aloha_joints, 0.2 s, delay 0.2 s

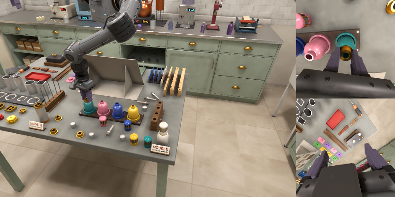R joints -12 137 12 102 -73 43 119, 425 -459 493, 0 0 -100, 0 -100 0, 94. L joints 84 48 -116 110 -63 -13 -13, 398 251 101, 0 0 -100, 30 -95 0, 30. Torso joints 755. Base. Camera 768 1131 751, -56 -58 -59, -72 69 0
[1.471, 0.834, -2.019, 1.918, -1.094, -0.235, -0.224, 0.32, -0.214, 2.391, 0.208, 1.773, -1.274, 0.756, 2.073, 1.00, 0.755, 0.000, 0.000, 0.000]

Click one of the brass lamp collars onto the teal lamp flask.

[1.471, 0.835, -2.019, 1.920, -1.094, -0.236, -0.224, 0.46, -0.214, 2.391, 0.208, 1.774, -1.274, 0.755, 2.074, 1.00, 0.755, 0.000, 0.000, 0.000]
